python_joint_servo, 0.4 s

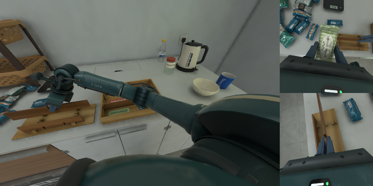R joints 66 -3 -56 71 -117 72 -15, 534 165 1010, 18 62 -76, 96 -28 0, 5. L joints 78 75 -57 96 -88 76 -5, 528 398 1122, 54 -25 -81, -42 -91 0, 52. Torso joints 412. Base. Head -30 42. Camera 102 -42 1347, 64 -37 -67, -50 -87 0
right.servo_j([1.149, -0.044, -0.977, 1.239, -2.035, 1.264, -0.256])
right.gripper.move(0.005)
left.servo_j([1.364, 1.306, -0.992, 1.668, -1.538, 1.323, -0.084])
left.gripper.move(0.052)
torso.move(0.412)
base.move(0.000, 0.000, 0.000)
head.move(-0.524, 0.733)

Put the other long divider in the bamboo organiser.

right.servo_j([1.151, 0.147, -0.904, 1.446, -1.941, 1.384, -0.253])
right.gripper.move(0.000)
left.gripper.move(0.051)
